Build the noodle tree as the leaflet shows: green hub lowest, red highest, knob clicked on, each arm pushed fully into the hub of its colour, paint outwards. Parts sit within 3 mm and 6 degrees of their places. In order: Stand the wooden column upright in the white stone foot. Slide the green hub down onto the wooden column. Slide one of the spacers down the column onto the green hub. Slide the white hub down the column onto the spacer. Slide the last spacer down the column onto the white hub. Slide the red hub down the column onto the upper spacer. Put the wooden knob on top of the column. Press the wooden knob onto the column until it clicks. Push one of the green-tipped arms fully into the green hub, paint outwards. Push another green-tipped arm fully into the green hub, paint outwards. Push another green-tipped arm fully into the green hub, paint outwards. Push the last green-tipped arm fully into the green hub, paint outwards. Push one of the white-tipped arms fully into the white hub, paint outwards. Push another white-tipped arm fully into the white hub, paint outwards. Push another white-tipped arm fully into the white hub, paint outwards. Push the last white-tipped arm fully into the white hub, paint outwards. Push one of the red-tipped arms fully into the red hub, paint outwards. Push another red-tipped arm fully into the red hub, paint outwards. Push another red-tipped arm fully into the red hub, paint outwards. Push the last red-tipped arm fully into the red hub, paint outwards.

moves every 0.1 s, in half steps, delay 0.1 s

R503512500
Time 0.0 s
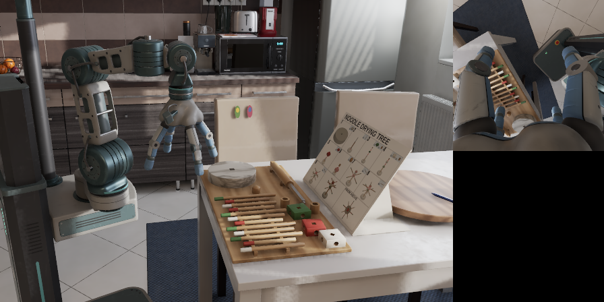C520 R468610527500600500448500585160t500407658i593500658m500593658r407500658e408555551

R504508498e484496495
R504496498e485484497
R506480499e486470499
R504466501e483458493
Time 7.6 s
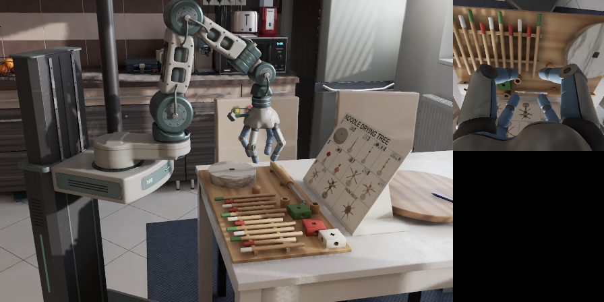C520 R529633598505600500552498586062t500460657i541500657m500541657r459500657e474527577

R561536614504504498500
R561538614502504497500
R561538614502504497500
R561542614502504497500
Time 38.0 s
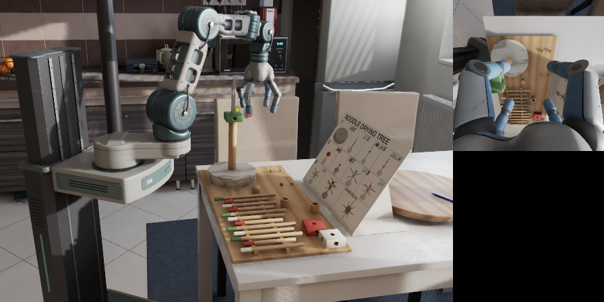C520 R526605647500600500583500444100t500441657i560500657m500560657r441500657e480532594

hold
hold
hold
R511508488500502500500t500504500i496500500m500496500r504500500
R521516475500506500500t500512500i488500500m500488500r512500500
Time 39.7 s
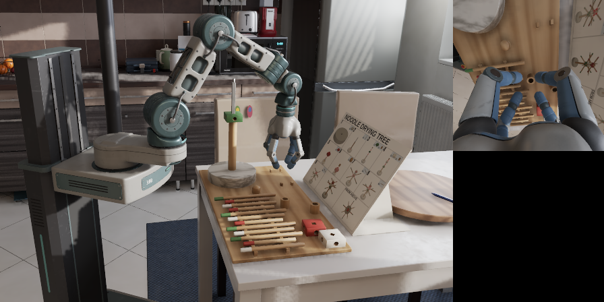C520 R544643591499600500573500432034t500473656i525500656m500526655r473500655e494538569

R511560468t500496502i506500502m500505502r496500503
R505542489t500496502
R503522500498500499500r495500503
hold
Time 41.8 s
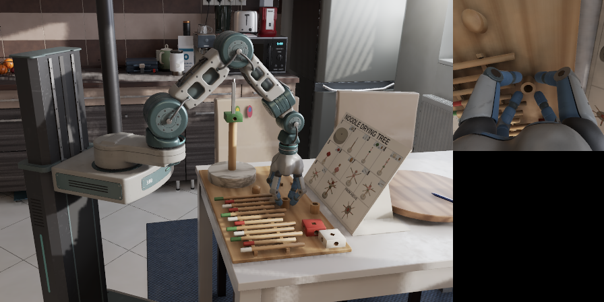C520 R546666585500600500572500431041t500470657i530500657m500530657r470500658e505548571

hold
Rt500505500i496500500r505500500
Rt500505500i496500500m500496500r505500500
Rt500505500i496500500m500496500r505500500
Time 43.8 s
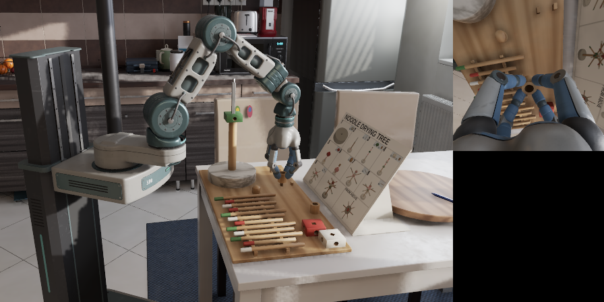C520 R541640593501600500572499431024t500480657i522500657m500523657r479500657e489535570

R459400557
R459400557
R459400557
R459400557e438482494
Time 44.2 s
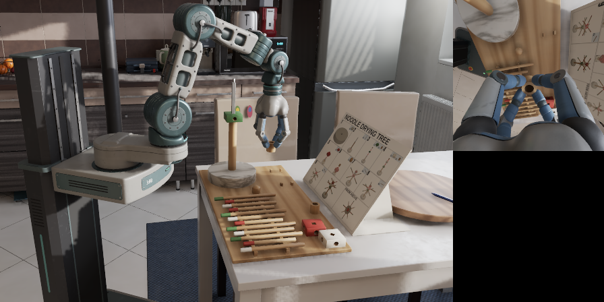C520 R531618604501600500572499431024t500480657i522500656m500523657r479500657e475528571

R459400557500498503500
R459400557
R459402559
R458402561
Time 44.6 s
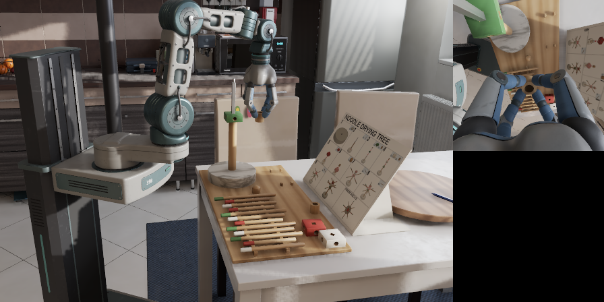C520 R522596616501600500573499431024t500480657i522500656m500523657r479500657e468526571

R458402561
R457404563
R456408567
R454416573
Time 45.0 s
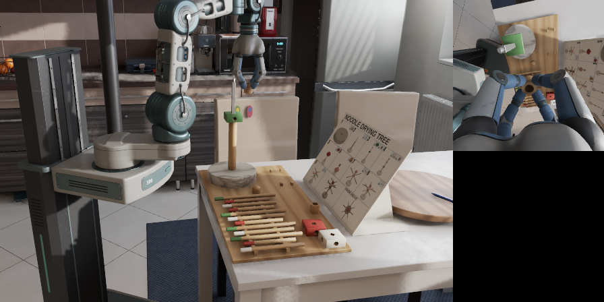C520 R512575629501600500573499431024t500480657i522500656m500523657r479500657e465526578

R460436568
R467458558499502502500
R475490544
R486514529
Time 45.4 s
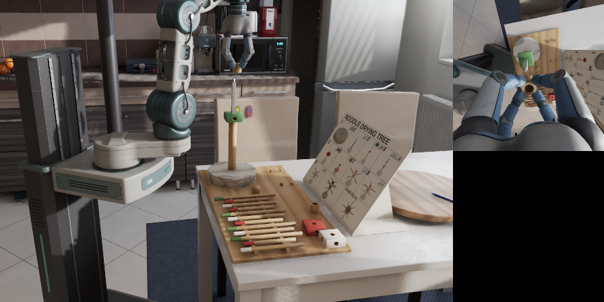C520 R504566641501600500572499431024t500480657i522500656m500523657r479500657e466527587

R495526514t500510495i484501492m500482491r517501491
R500526503t500508497i487501494m500486494r514501493
R503518500i487501494r514501493
R503508500502500501500i487501494r514501493
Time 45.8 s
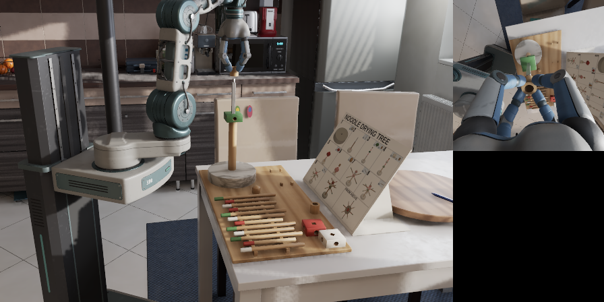C520 R503570643501600500572499431024t500480657i522500657m500523657r479500657e465526586

Ri487501494r514501493
hold
hold
R504504501
R504506501
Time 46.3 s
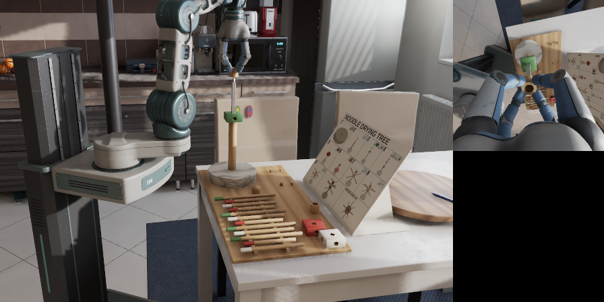C520 R503570643500600500572500431024t500480657i522500657m500523657r479500657e465526586

R503510500
R503512500i487501494m500485493r514501493
R503514500i487501494r514501493
R502514501i487501494r514501493
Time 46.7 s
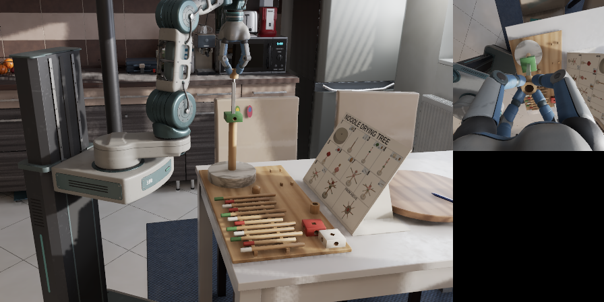C520 R503572643500600500572500431024t500480657i522500657m500523657r479500657e465526586

R502514501i487501494r514501493
R503512500i487501494r514501493
R504514498i487501494r514501493
R504514501i487501494r514501493
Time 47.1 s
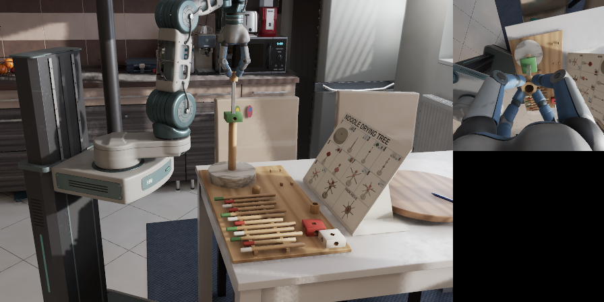C520 R503574643501600500572500431024t500480657i522500657m500523657r479500657e465526585

R503514500i487501494r514501493
R503514500i487501494r514501493
R504510498i487501494r514501493
R504506501i487501494r514501493
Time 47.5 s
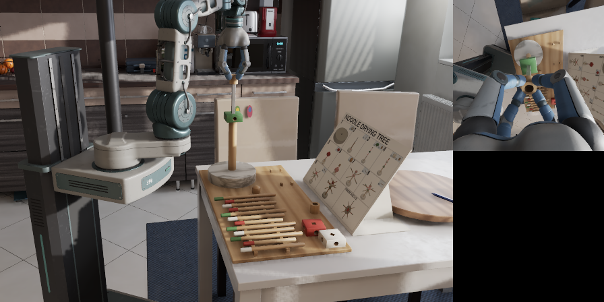C520 R503577643501600500572499431024t500480657i522500657m500523657r479500657e465526585

Ri487501494r514501493
Ri487501494r514501493
Ri487502494r514502493
R504510498i487502494r514502493
R503522500i487502494r514502493
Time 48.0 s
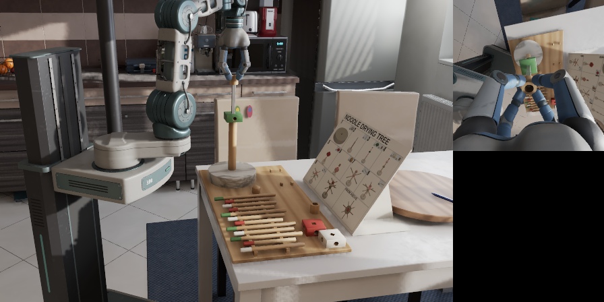C520 R503577643501600500572499431024t500480657i522500657m500523657r479500657e465526585

R503540500i487502494r514502493
R503560500i487502494r514502493
R504572498t500509496i485502493m501484493r515502493
R504574498t500510495i483502492m501482491r517502491
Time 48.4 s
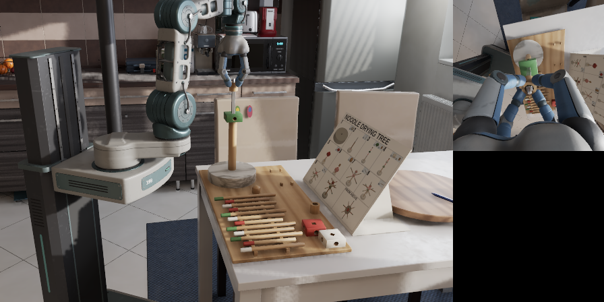C520 R503586643500600500572499431024t500480657i522500657m500523657r479500657e465526583

R503568500t500512494i481502491m501480490r520502490
R503562500i480502490m501479489r520502489
R503548500i480502490r520502489
R503532500i481502490r520502489
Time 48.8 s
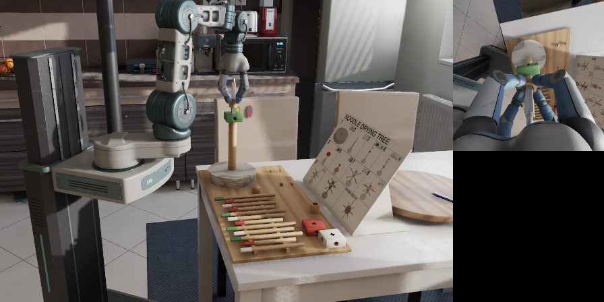C520 R503600643500600500572500431024t500480657i522500657m500523657r479500657e466526583

R502518501i481502490r520502489
Rt500508497i487502494m501485494r514502494
Ri487502494r514502494
Ri487502493m501485493r514502493
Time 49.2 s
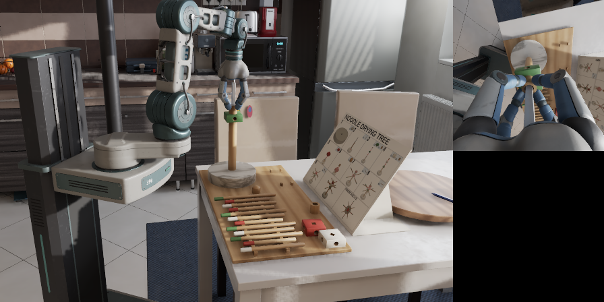C520 R503603643500600500572500431024t500480657i522500657m500523657r479500657e466526584

Ri487502494r514502493
Rt500504498i493501497m500492497r507501497
Rt500500499i499500500m500501500r500500501
Rt500498500i502500500m500502500r498500500
Rt500496500i504500500m500504500r496500500
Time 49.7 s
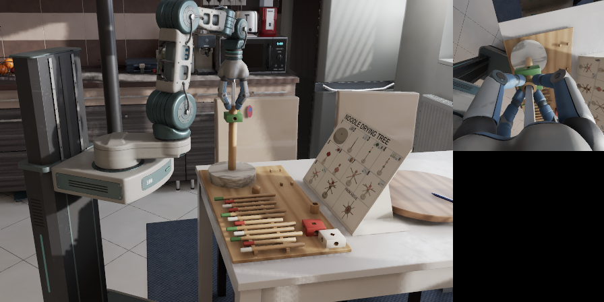C520 R503603643500600500572500431028t500478657i524500657m500525657r477500658e466526584

Rt500488500i511500500m500510500r489500499
Rt500477500i523500500m500522500r477500499
Rt500472500i532500500m500531500r469500499
Rt500473500i527500500m500526500r472500500
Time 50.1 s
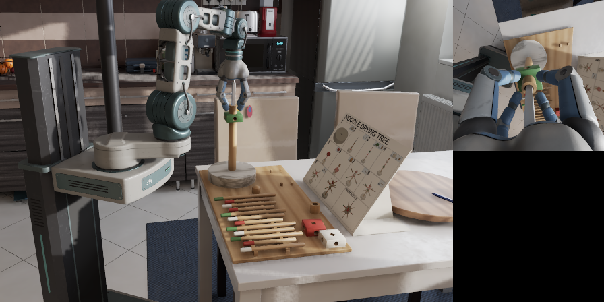C520 R503603643500600500572500431068t500456657i544500657m500544658r457500657e466526584

hold
hold
Rm500503500
hold
R503496500
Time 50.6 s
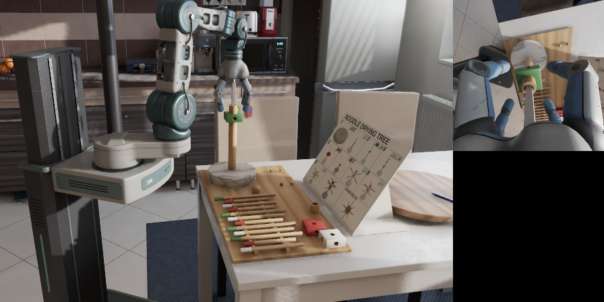C520 R503603643500600500572500431101t500440657i560500657m500560658r440500658e466526584

R503484500
R504460501
R503434500
R503412500
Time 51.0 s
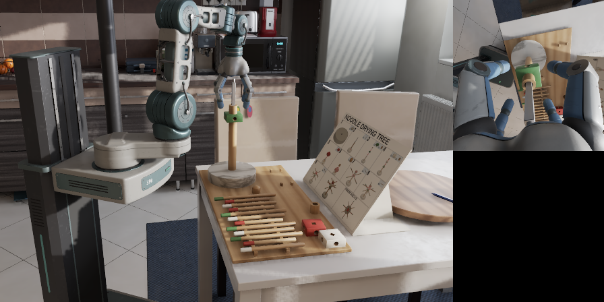C520 R503596643500600500572500431101t500439657i560500657m500560658r440500658e465526583

R503398500
R504408498499498502500
R506432492500496503500
R511458475500490503500
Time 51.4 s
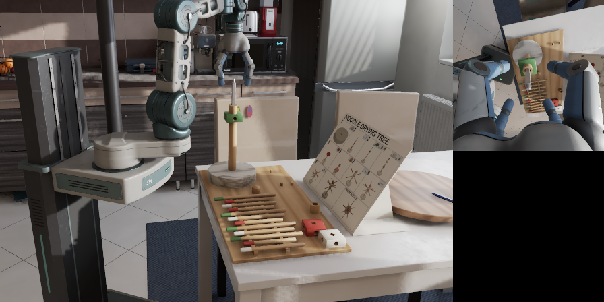C520 R503576643501600500573500431101t500439657i560500657m500560658r440500658e464526584

R523480448499480502500
R534502423499470502500
R542522405499462502500e488496435
R550538395500460500500e488498429
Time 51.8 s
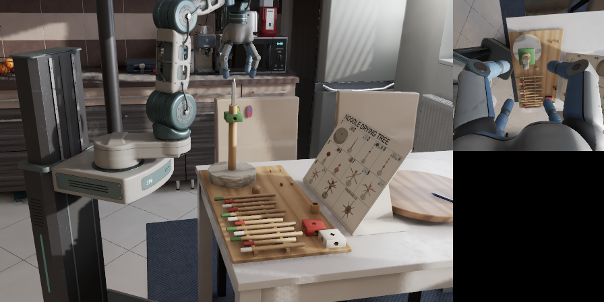C520 R508573630500600500583500445101t500439657i560500657m500560658r440500658e464526576

R555550394500460500500
R555558401502460501500
R558562406500462503500
R562562404502464501500
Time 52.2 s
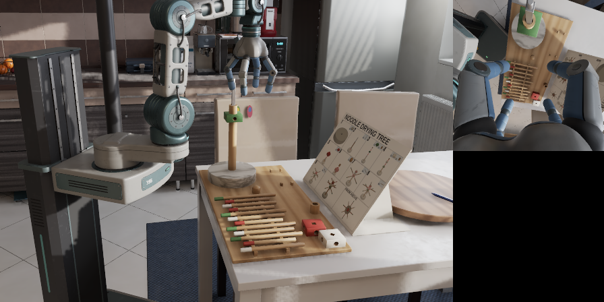C520 R519584609500600500596500471101t500439657i560500657m500560658r440500658e465526565

R562566409500462500500
R562568412498462499500
R563568410498462499500
R560566408498462499500
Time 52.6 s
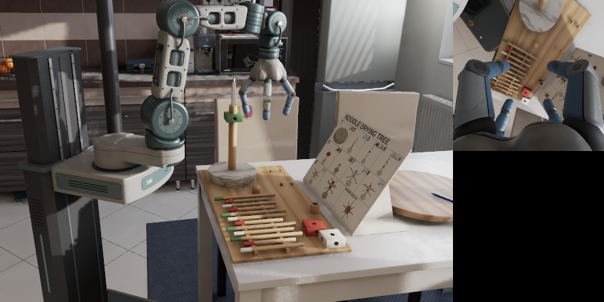C520 R531598589499600500600501498101t500439657i560500657m500560658r440500658e470528559

R560564408500462497500
R560564408500462497500
R562566409498462499500
R562568409498462499500
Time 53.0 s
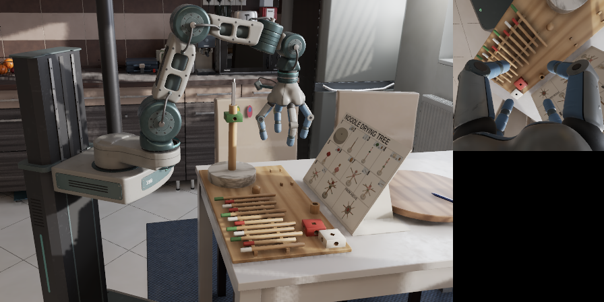C520 R543612569499600501597501525101t500439657i560500657m500560658r440500658e480532553

R562568409500462497500
R562568409500462497500
R562568409497462498500
R563568410497462498500
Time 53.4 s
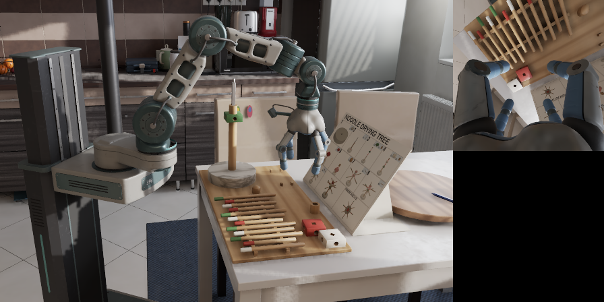C520 R555626549499600501586500550101t500439657i560500657m500560658r440500658e493540546

R564568408498462499500
R566568407498462499500
R566570410500462497500
R561570420498466496500
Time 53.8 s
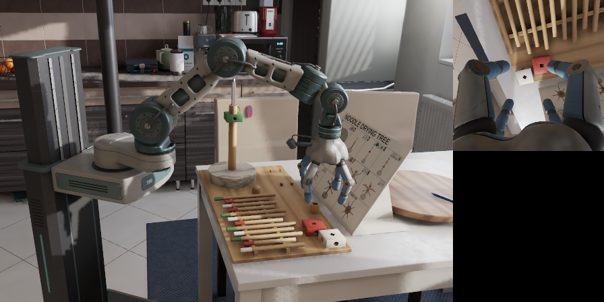C520 R567640529499600501570500572101t500439657i560500657m500560658r440500658e505555537

R550572435497472498500
R538564458497480498500
R526550482
R516530495
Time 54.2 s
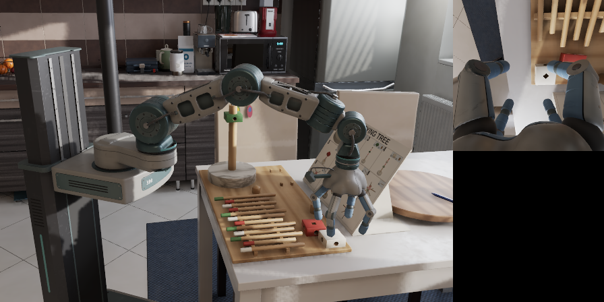C520 R574653517500600500556500583101t500439657i560500657m500560658r440500658e512568532

R512514501498498499500
R510506500
hold
hold
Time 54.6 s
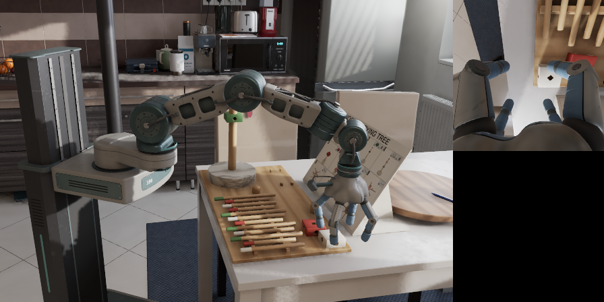C520 R575656517500600500555500584101t500439657i560500657m500560658r440500658e512569532

R507512500
R507524500
R506538499
R507546498500502500500
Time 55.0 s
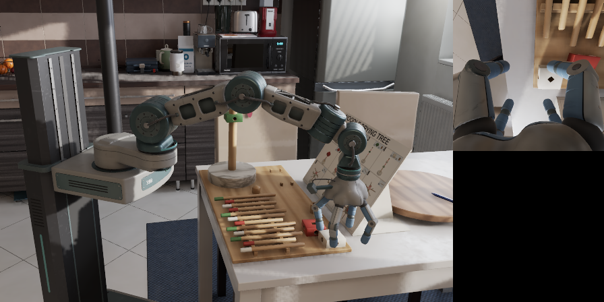C520 R575660517500600500555500584101t500439657i560500657m500560658r440500658e513571532

R507544498
R508534499
R508526499
R508522499
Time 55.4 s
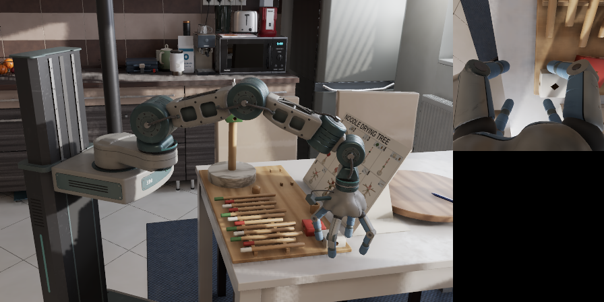C520 R575667517500600500556500583101t500439657i560500657m500560658r440500658e514574532

R507516498
hold
hold
hold
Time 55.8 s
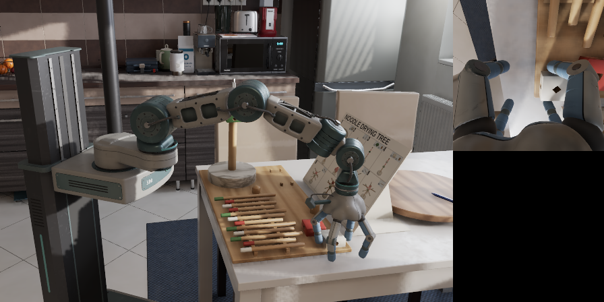C520 R575668517500600500556500583101t500439657i560500657m500560658r440500658e514575532

hold
hold
hold
R508506496
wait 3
Rt500499500i489500500m500489500r498500500
hold
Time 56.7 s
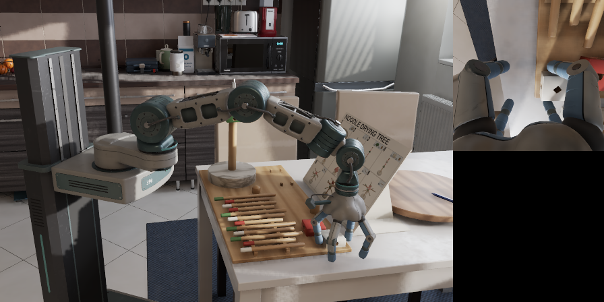C520 R575669517500600500556500583101t500439657i560500657m500560658r440500658e514576532

hold
Rt500499500i495500500
Ri493500500m500494499
Ri491500500m500491499
Ri489500499m500489498
Ri488500499m500487498
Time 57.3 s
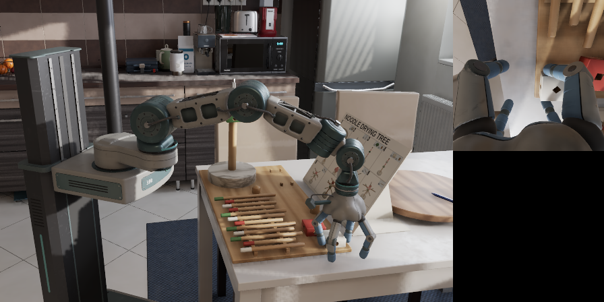C520 R575669517500600500556500583094t500438657i551500658m500551658r438500658e514575532

Ri486500498m500486497
Ri485500497m500485497
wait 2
R508490499
R507474500
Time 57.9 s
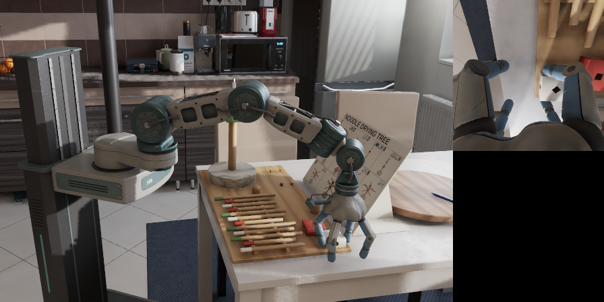C520 R575668517500600500556500583093t500438657i550500658m500551657r438500658e514575532

R503454502
R497438510502502501500
R482424531502506501500i499500499m500498500
R467420555502512501500i498500499m500497500e439394522
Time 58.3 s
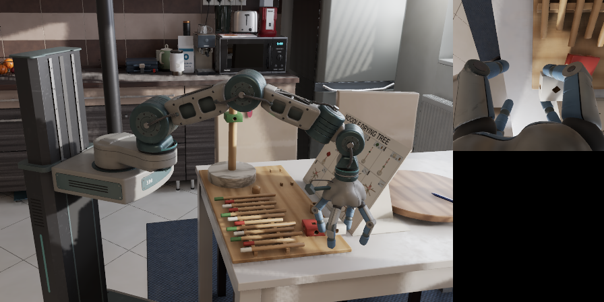C520 R573655520501600500557500582093t500438657i551500658m500551657r438500658e510564534

R453422575499516502500i496500498m500496500
R446426584500518503500i493500498m500494500
R442428589502518501500i491500498m500492499
R442428589502518501500i489500499m500490499
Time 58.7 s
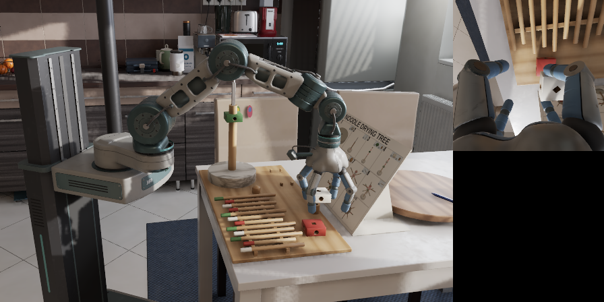C520 R561638537501600499567500574094t500438657i551500657m500552658r438500658e498546541

R442428589500518503500
R444426590502518504500
R444426590502518504500
R443426587502518504500
